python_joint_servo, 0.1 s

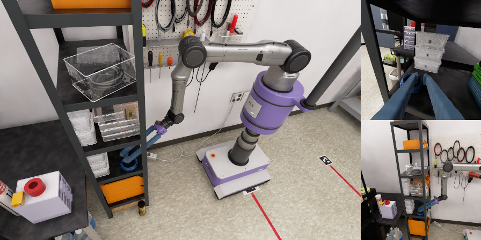R joints 10 83 97 -22 -60 0, 981 -31 32, 84 18 -51, 21 -98 0, 21. Torso joints 238. Camera 1006 697 1119, -31 -62 -72, -93 35 10
arm.servo_j([0.173, 1.447, 1.700, -0.384, -1.046, -0.002])
arm.gripper.move(0.021)
torso.move(0.238)

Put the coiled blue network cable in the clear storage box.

arm.servo_j([0.190, 1.426, 1.744, -0.396, -1.068, -0.013])
arm.gripper.move(0.000)
